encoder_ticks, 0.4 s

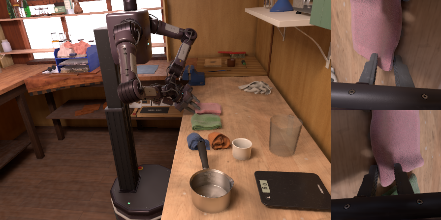R joints 11 47 -81 116 43 -45 -46, 392 -94 910, 73 17 -66, 67 0 74, 26. L joints 72 13 -129 109 -33 -78 72, 392 6 910, 74 -10 -67, -67 0 -74, 26. Torso joints 874. Base. Camera 404 -1392 1514, -13 90 -42, 99 11 -7
2175,2584,1123,3367,2535,1533,1528,26,2863,2195,578,3284,1675,1166,2863,26,874,0,0,2048

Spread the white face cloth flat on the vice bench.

2148,2590,1097,3394,2596,1543,1484,26,2827,2209,596,3311,1663,1124,2852,25,874,0,0,2048
